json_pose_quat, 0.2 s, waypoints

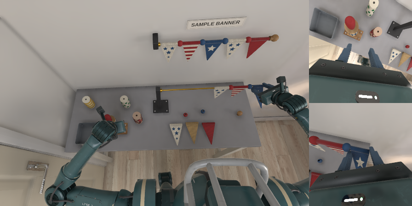R 558 -361 217, 75 13 -65, 35 -91 22, 52. L 364 363 243, 35 7 -94, 19 -98 0, 52. Base. Camera 136 146 990, 42 4 -91, -2 -100 -5
{"right": {"position": [0.558, -0.361, 0.217], "rotation": [0.024, 0.885, 0.208, 0.416], "gripper": 0.052}, "left": {"position": [0.364, 0.363, 0.243], "rotation": [0.016, -0.979, -0.095, -0.179], "gripper": 0.052}, "base": [0.000, 0.000, 0.000]}

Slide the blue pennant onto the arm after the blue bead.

{"right": {"position": [0.558, -0.340, 0.217], "rotation": [0.025, 0.886, 0.212, 0.412], "gripper": 0.050}, "left": {"position": [0.365, 0.362, 0.243]}, "base": [-0.001, 0.000, 0.000]}
